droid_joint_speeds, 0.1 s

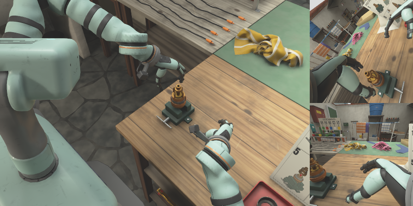R joints 31 37 -26 131 51 -89 114, 473 -82 130, 18 68 -71, 96 -26 0, 72, tips 12 -3 104, 18 81 105, 4 81 105. L joints 121 65 -111 120 -122 47 -127, 493 107 189, 1 0 -100, -88 47 -1, 60, tips 14 -3 105, 18 -76 106, 3 -76 105. Torso joints 231. Base. Camera 62 -325 839, 40 48 -78, 72 -69 -6

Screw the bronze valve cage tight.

[0.00, 0.00, 0.00, -0.01, 0.00, 0.01, -0.01, 0.11, 0.000, 0.000, 0.000, 0.000, 0.000, 0.000, 0.000, 0.000, 0.000, 0.29, 0.20, 0.03, 0.46, -0.21, 0.55, 0.51, 0.26, 0.000, 0.000, 0.000, 0.000, 0.000, 0.000, 0.000, 0.000, 0.000, 0.000, 0.000, 0.000, 0.00]
